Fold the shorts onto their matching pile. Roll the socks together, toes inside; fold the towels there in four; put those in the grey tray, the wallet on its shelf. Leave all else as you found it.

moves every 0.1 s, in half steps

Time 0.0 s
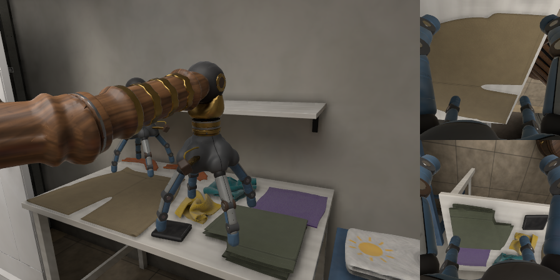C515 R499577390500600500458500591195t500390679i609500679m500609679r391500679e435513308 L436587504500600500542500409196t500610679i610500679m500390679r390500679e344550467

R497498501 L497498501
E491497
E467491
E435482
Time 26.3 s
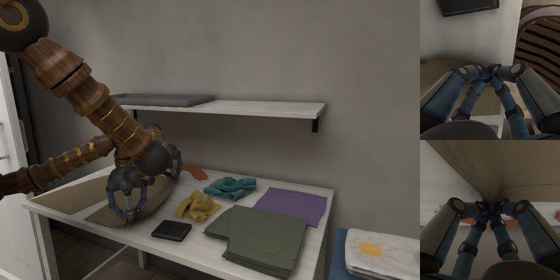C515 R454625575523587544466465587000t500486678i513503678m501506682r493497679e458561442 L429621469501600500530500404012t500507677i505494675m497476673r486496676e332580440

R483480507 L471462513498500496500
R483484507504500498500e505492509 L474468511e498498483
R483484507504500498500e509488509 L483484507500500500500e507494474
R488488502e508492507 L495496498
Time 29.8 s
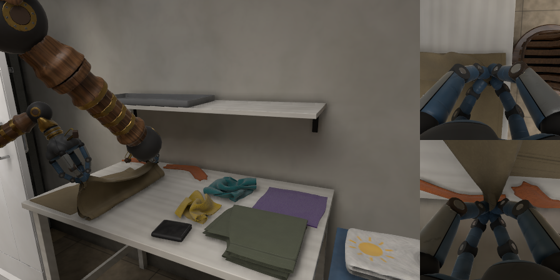C515 R427610589536577552462461584000t500486678i513503678m501506682r493497679e449555459 L380596495548587490523476406011t500507677i505494675m497477673r486496676e257577467

R472496512 L444498527497500490500e430472487
R474498511501500497500 L446502526500500491500e433470483
R474502511500502496500 L448508525501500493500e436468481
R474506511 L448512525501498493500e441468479
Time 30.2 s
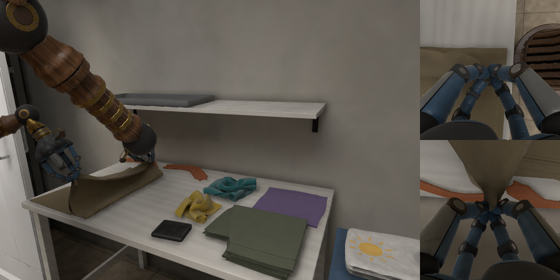C515 R420610593540576552462462585000t500486678i513503678m501506682r493497679e444552465 L366597502555583489522473406011t500507677i505494675m497477673r486496676e242570464

R474506511498500496500 L446514526501498493500e446470474
R477508512 L448518525501500493500e450470474
R477508512501502497500 L450520526501500493500e455470474
R476510510500502496500 L450522526502498495500e459472474
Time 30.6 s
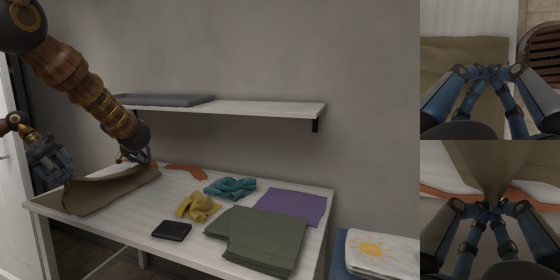C515 R415612596542575551462464585000t500486678i513503678m501506682r493497679e439550470 L355601509559580490521473406011t500507677i505494675m497477673r486496676e230562458

R474512511 L450524526503498494500e464474474
R475512513501500497500 L452524525503498492500e468476474
R477510512500500496500 L451524523501500493500e474476475
R476510510498502496500 L451526523502500495500e478478480
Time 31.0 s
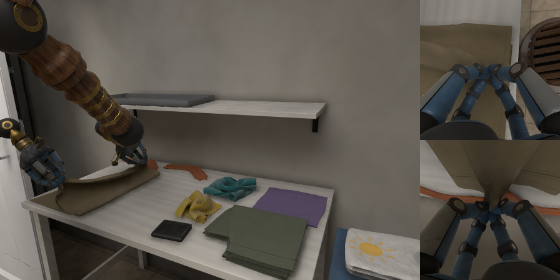C515 R410615599544574550461466586000t500486678i513503678m501506682r493497679e432548475 L345606514563577491520473406011t500507677i505494675m497477673r486496676e223557452

R476514510 L454530524504498495500e481482481
R476516510499500498500 L455532521
R479516511498500496500 L457532520504498498500
R479516511 L459534521505498497500
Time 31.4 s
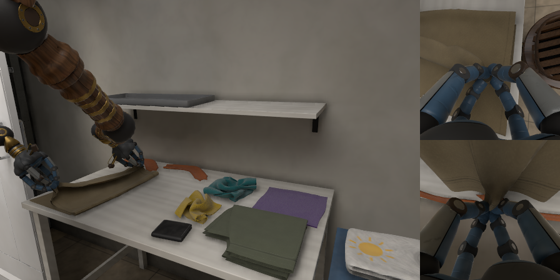C515 R404620602547574548462468587000t500486678i513503678m501506682r493497679e424545479 L334614520566575494520475405011t500507677i505494675m497477673r486496676e219553447

R481516510499502498500 L462532518505498497500
R484514508499502498500 L469528514504498498500
R488508504 L478522509502498499500
R494506501 L486514507502498499500
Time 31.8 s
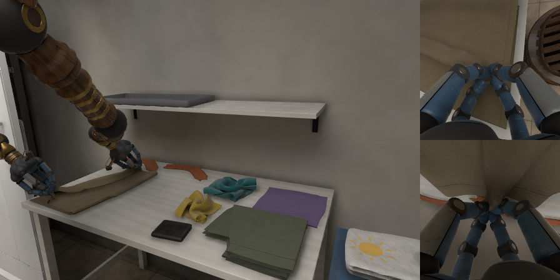C515 R401623604548574547462469587000t500486678i513503678m501506682r493497679e416543483 L328620524567574496521476405011t500507677i505494675m497477673r486496676e219552444

R497502499 L493506504e497496504
hold
hold
hold
L500498496
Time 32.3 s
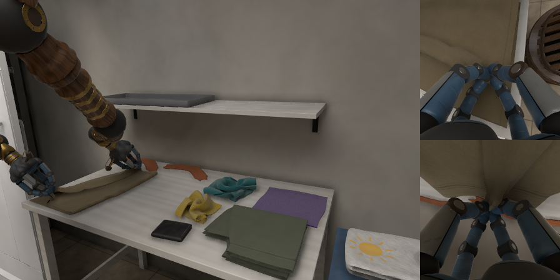C515 R401623605548574547462469587000t500486678i513503678m501506682r493497679e415542483 L327621524567574497521477405011t500507677i505494675m497477673r486496676e218552444

hold
R504498495 L502498495
L503498494
hold
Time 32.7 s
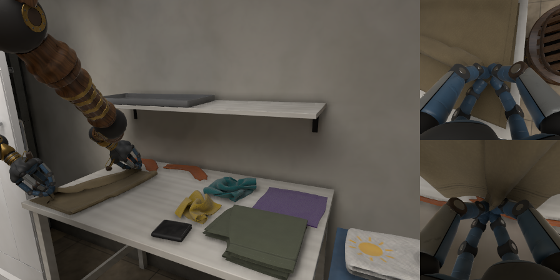C515 R401623604548574547462469587000t500486678i513503678m501506682r493497679e416542483 L328621524567574497521477405011t500507677i505494675m497477673r486496676e218552444

L501498497
hold
R501498497499500498500
R499498498 L497500499
R497500499 L494504501
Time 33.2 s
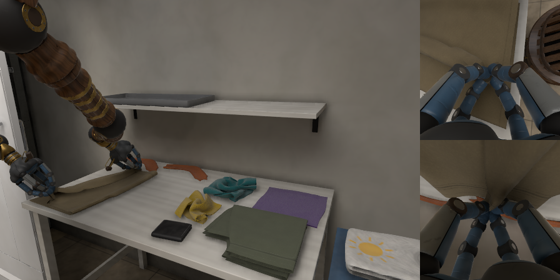C515 R401623604548574547462470587000t500486678i513503678m501506682r493497679e415542483 L328621524567574497521477405011t500507677i505494675m497477673r486496676e218552444

R494502501499502498500 L490506503499500498500
R492502502498502496500 L489508506
R490502503498500496500 L488508506498502496500
R493502504498500496500 L486510507
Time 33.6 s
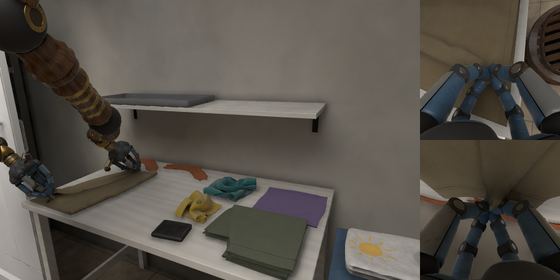C515 R399624605550574545462472588000t500486678i513503678m501506682r493497679e410540485 L325623526568573496520476405011t500507677i505494675m497477673r486496676e218552445

R493502504498502496500 L487508505499500498500
R494502501 L490506503
R495500498499500498500 L492506502498500501500
R497498499 L496504500
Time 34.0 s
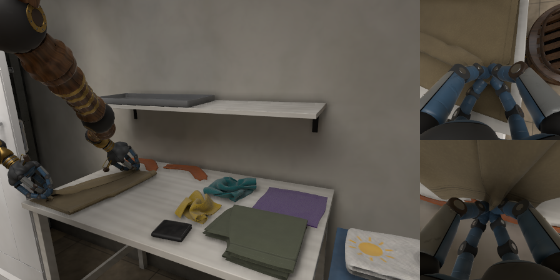C515 R397625606552573544462474589000t500486678i513503678m501506682r493497679e404538487 L323625527569572495519474405011t500507677i505494675m497477673r487496676e218552445

L497500499500500500500
R501498497
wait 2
Li465505469
R501496497t500525482i464497471m499456464r537503467 L499498498t500476482i471504475m503526484r533504475
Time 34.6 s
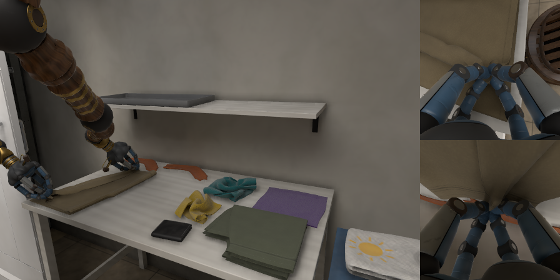C515 R397625607552573544462474589000t500486678i513503678m501506682r493497679e403537487 L323625527569572494519474405011t500507677i505494675m497477673r487496676e218552445

R499494498t500507492i485497487m499482484r511503488 L497496499t500496493i493504491m503512495r512504490
R497492499t500488500i510497499m499517498r481503501 L497494499t500518501i518506502m503497504r489504501
R499492498t500483501i518497501m499525499r475503501 L497492499t500522502i526506504m503491506r482504503
R498492496t500482503i521497503m499533501r479503502 L497492499t500524503i529503506m503489506r479503504
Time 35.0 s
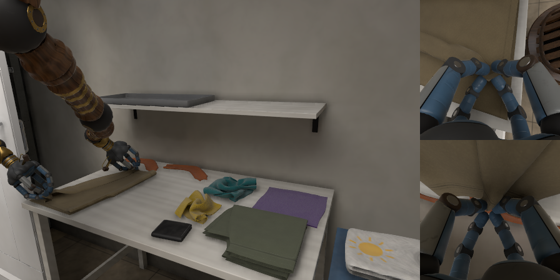C515 R397625607552573544462474589011t500480676i516501675m500511678r486498677e403537487 L322625527569572494519474405021t500517676i512499674m499476675r483499675e218552445

R498494496i515499503m500518500 L497494499t500511502i516501504m501493503r488501503
R498494496t500498501i505500501m500506499 L499494498t500503500i504500501m500498501r496500501
R497494499m500498499r498500500 L499494498
R497492499i498500500 L498494501
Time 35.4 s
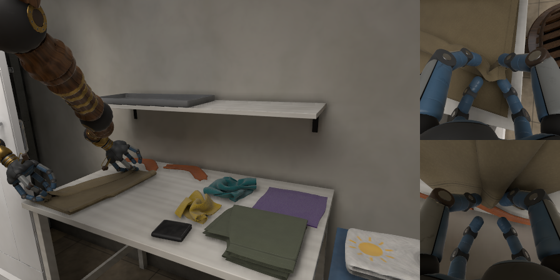C515 R396624607552573544462474589047t500467679i533500679m500534679r469500679e403536488 L321623528569572495519474405046t500533679i533500679m500468679r467500679e218551445

R496492497 L498494501t500499500r501500500
R498494496 L499494498
R499494498 L499494498
R499492498 L497494499499500498500
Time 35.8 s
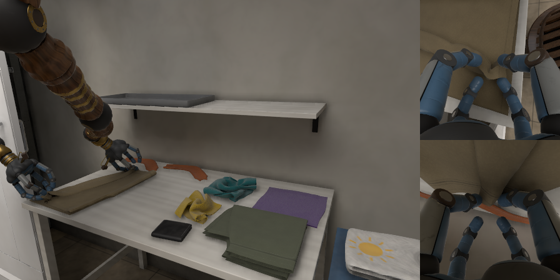C515 R395623608552573544462474589044t500468679i532500679m500532679r468500679e402536488 L321622528569572495520474405044t500532679i532500679m500468679r468500679e217551445

R498492496 L497494499
R499494498 L497494499
R499494498 L499494498
L499496498
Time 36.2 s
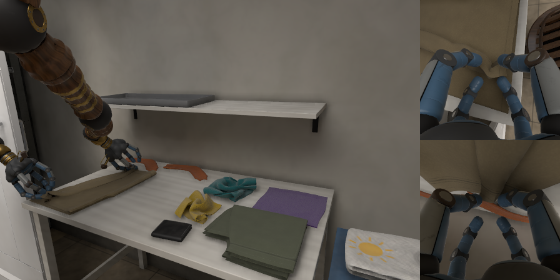C515 R395622608552573544462474589044t500468679i532500679m500532679r468500679e402535488 L320621529570572494519474406044t500532679i532500679m500468679r468500679e217551445

hold
hold
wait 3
L502498499
Le496498509
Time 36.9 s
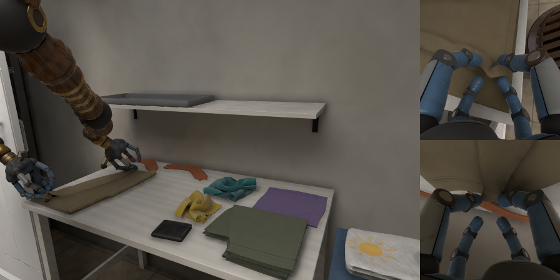C515 R395622608552573544462474589044t500468679i532500679m500532679r468500679e402535488 L320621529570572494519474406044t500532679i532500679m500468679r468500679e217551445

hold
hold
hold
R490490498503500501500 L493494499504500503500
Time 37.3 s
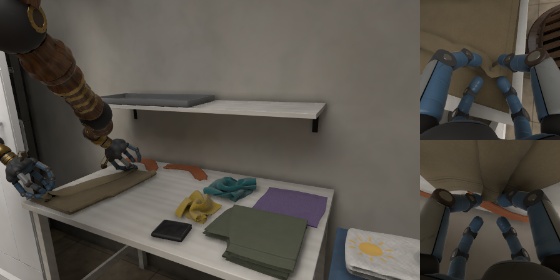C515 R394622608552573544462474589044t500468679i532500679m500532679r468500679e402536488 L320621529569572494519474405044t500532679i532500679m500468679r468500679e217550446

R482484500506500503500 L485488501505498506500
R472476499508498507500 L476478501506498508500
R469472496509496509500 L473470500510498511500
R474466484506494512500 L478464493510496515500e496492475
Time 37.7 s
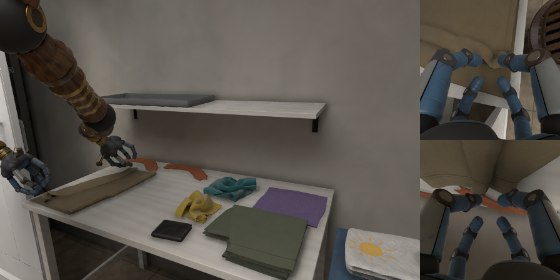C515 R388617608547573549462467586044t500468679i532500679m500532679r468500679e406538487 L314616530564577500523481404044t500532679i532500679m500468679r468500679e214547443

R483462473503494514500 L483460484507496519500e507504467
R492464463501496515500 L489460479507498519500e502500478
R494466458500496513500e551520478 L491464478507498517500e494492488
R495472455498498513500 L489468479504498516500e502502483
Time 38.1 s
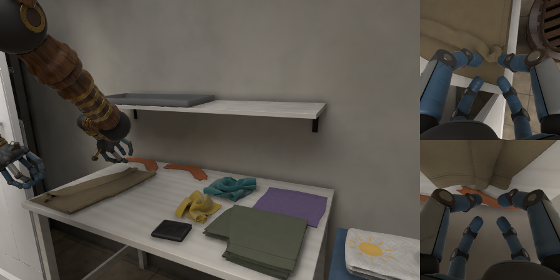C515 R385609600537578551463462584044t500468679i532500679m500532679r468500679e420544481 L311608526553585506527490404044t500532679i532500679m500468679r468500679e214546437

R497474456498498510500 L488470477503500514500e516514478
R503478453498498510500 L491472478502500512500e510510481
R506478452498498510500 L492474477504498512500e498494492
R508484455499498507500 L493478479503498510500e492490497
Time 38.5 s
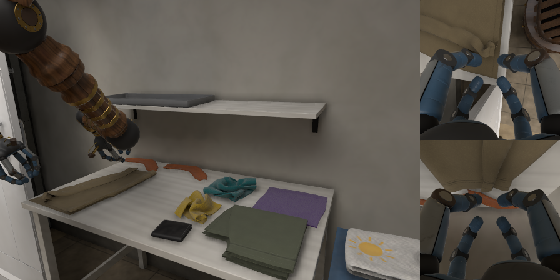C515 R385604590529581551464459584044t500468679i532500679m500532679r468500679e429550474 L308603521545589509529495404044t500532679i532500679m500468679r468500679e215546432

R509488461498498505500 L493482483502500508500e496494500
R508492471 L496486488501500506500e505504497
R506494481499500503500 L498490492e512512494
R503498489 L499496494501500502500e510510497
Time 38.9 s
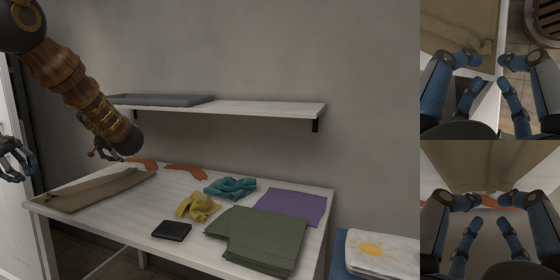C515 R386603585527582551465459584044t500468679i532500679m500532679r468500679e433554469 L307600520542590510529497404044t500532679i532500679m500468679r468500679e215547430

R503498494 Le505506502
hold
hold
R505496493t500497500i503500500m500503500r497500500 L508498498498500501500t500503500i503500500m500497500r497500500
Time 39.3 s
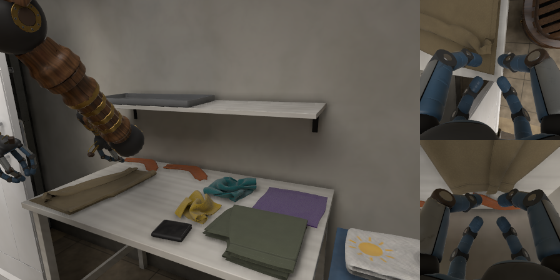C515 R387603585527582551465459584044t500468679i532500679m500532679r468500679e433554468 L307600519541591509529497404044t500532679i532500679m500468679r468500679e216547429

R513494486499500503500t500492500i508500500m500508500r492500500 L517498498t500509500i508500500m500492500r491500500
R522492477497500504500 L524498499498502501500t500514500i514500500m500486500r486500500
R528492472496500505500 L531498499496502502500t500516500i517500500m500483500r483500500
R527492470496498505500 L534500500497500504500t500517500i518500500m500482500r482500500
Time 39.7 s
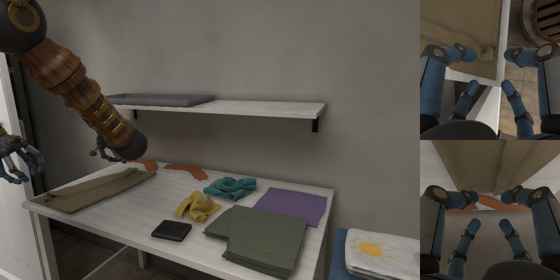C515 R391602580524584549466460585060t500460679i539500679m500539679r461500679e437556464 L313600520540591507528495404076t500548679i547500679m500453679r453500679e218551435

R528492472497498504500 L532500501497500504500t500517500i518500500m500482500r482500500
R530492471497500504500 L532500501496500502500t500517500i518500500m500482500r482500500
R529494469496500505500 L531500499496500502500t500517500i519500500m500481500r482500500
R527494470496500505500 L531500499496500502500t500517500i519500500m500481500r481500500e518518538
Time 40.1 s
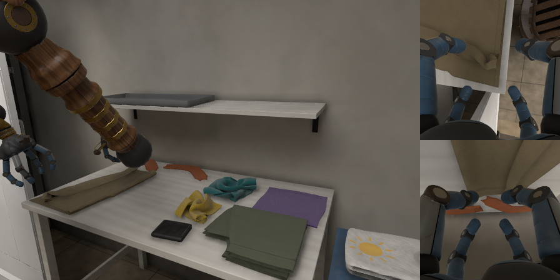C515 R397600574521585548466461585060t500460679i540500679m500540679r460500679e441560457 L320601520539592504528493404121t500570679i570500679m500430680r431500679e222556442

R527494470496500505500e520506478 L532500501497502504500t500518500i519500500m500481499r481500500
R527494470496500505500e519506476 L532502501497502504500t500518500i518500500m500482499r481500500
R530494471496500505500e517508476 L531502499496500502500t500516500i516500500m500484500r484500500
R527494470496500505500e516510474 L530502498496500502500m500489500
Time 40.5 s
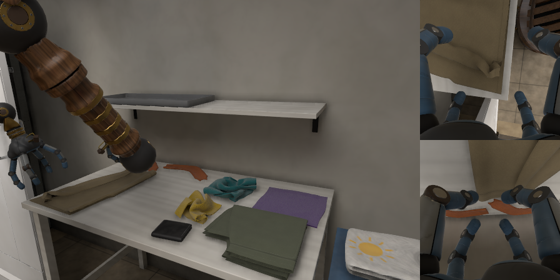C515 R403599568518588545467462586060t500460679i540500679m500540679r460500679e445562451 L327602521537593501528490404164t500592679i591500679m500409679r409500679e226560449

R527494470497500506500e514510475 L531502499
R527494470496498505500 L531502499496500502500
R527494470496498505500 L531502499496502502500
R527496470496500505500 L530502500496502502500
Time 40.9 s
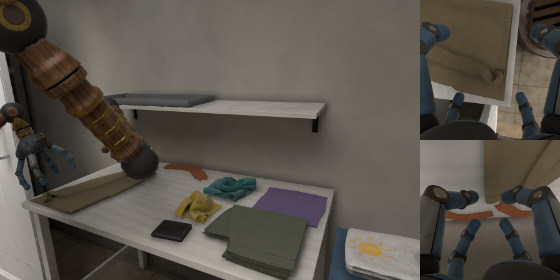C515 R409598561513589543468463587060t500460679i540500679m500540679r460500679e448565445 L333602521536593499527488404170t500595679i594500679m500406679r406500679e232564455

R529498469496500505500 L529502499497500504500
R527498470497500504500 L529502499497500504500
R527496470497500504500 L530504500
R526496468496498505500 L529504499496500502500
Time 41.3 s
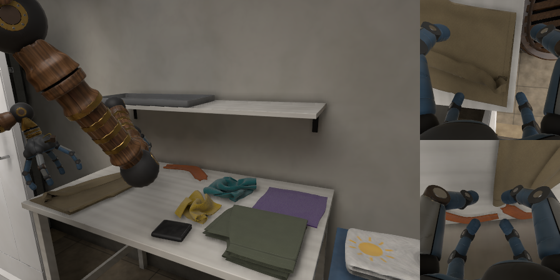C515 R415598555510591541468464588060t500460679i540500679m500540679r460500679e450568438 L339604522534594496527486405170t500595679i594500679m500405679r406500679e239568460

R529498469496498505500 L529502499496502502500
R527498470496500505500e512504476 L530502500496502502500e531514524
R527498470496500505500 L527504500497500504500
R527498470496500505500 L527504500497500504500
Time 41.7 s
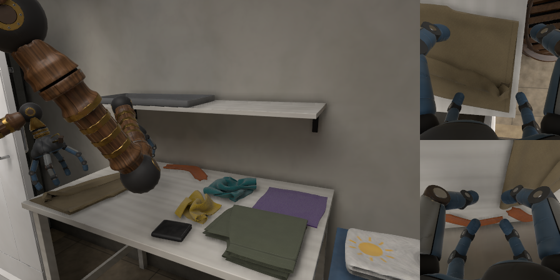C515 R420598549507592539469465588060t500460679i540500679m500540679r460500679e451569431 L345604522532594493527484405170t500595679i594500679m500405679r406500679e245571465

R526498468497500506500 L529504499
R528498467497500506500 L530504498498500501500
R525500466495498507500 L529506499499500503500
R526500468496498509500 L529506499499500503500e531510520
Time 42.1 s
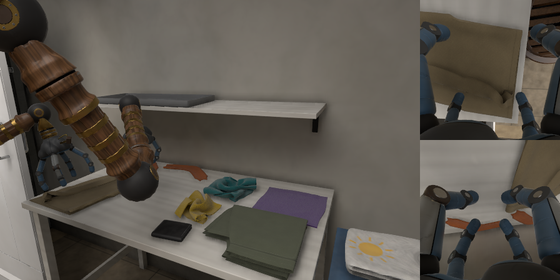C515 R426598542501593536470466589060t500460679i540500679m500540679r460500679e451572424 L352606522530595491527483405170t500595679i594500679m500405679r406500679e253575467

R526500468497498508500 L530506498499500503500e518502531
R524500467497498506500 L530508498499500503500e513498538
R524500467497500506500 L529508499499500503500e520502530
R526502468497500506500 L529510499499502503500e529508516
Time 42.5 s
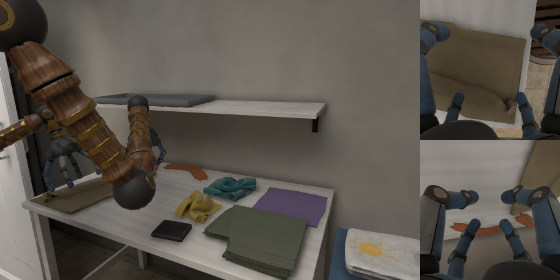C515 R432598535496594534471466590060t500460679i540500679m500540679r460500679e450574418 L358608522528596490527482405170t500595679i594500679m500405679r406500679e257575474

R524502469497498508500 L529510499e534510509
R526502468496498509500 L527512500499500503500e533510507
R525502466496500509500 L526512498499500503500
R525504466497500506500 L524514499499500503500
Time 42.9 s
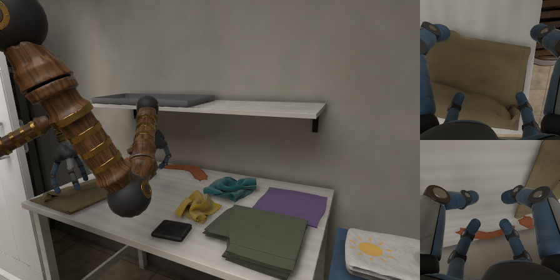C515 R437599528489594532473466590060t500460679i540500679m500540679r460500679e448576412 L364611522526596488527482405170t500595679i594500679m500405679r406500679e264577476

R524504469497498506500e503502480 L520516499499500503500
R525504471496498509500e509498482 L515518499500500504500
R525504471494498510500 L511522499
R525506474490498512500 L506526499501500502500
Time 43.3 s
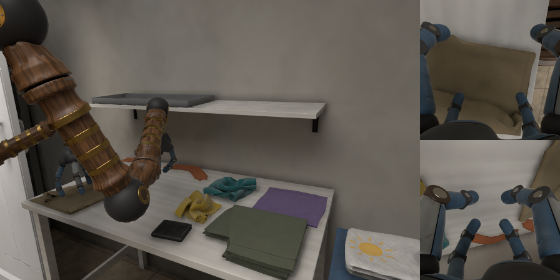C515 R442600523483594530473467590060t500460679i540500679m500540679r460500679e448577407 L367615523523597488527482406170t500595679i594500679m500405679r406500679e268579476

R524508476487496514500 L501528497
R520508483485496515500 L499528498500500500500
R516508487487496514500 L497528499e495498503
R511506492489498510500 L499522498e495498503
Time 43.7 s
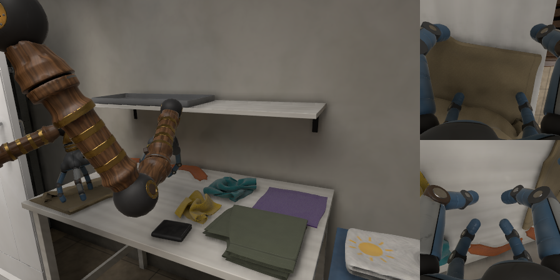C515 R447602518472594519474474593060t500460679i540500679m500540679r460500679e454574408 L368623522522597488527482406170t500595679i594500679m500405679r406500679e267578476

R506502495492498506500 L499514498e498500501
R503500496 Le501500502
hold
hold
hold
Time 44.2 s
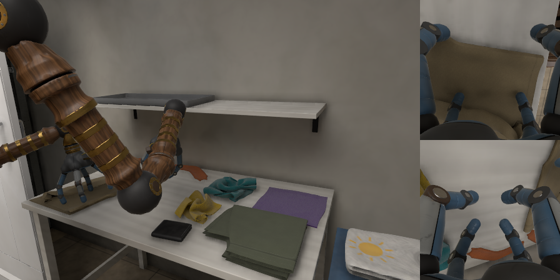C515 R447603518470594516474476593060t500460679i540500679m500540679r460500679e456573410 L368624523523597488527482406170t500595679i594500679m500405679r406500679e266578476

hold
hold
R497500499
L497500499
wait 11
L499500498
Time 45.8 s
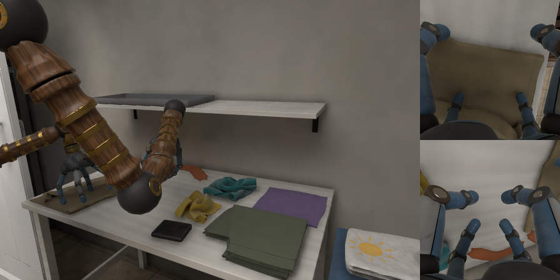C515 R447603518470594516474476593060t500460679i540500679m500540679r460500679e456573410 L368624523523597488527482406170t500595679i594500679m500405679r406500679e266578476

L499502498
hold
L501502497
hold
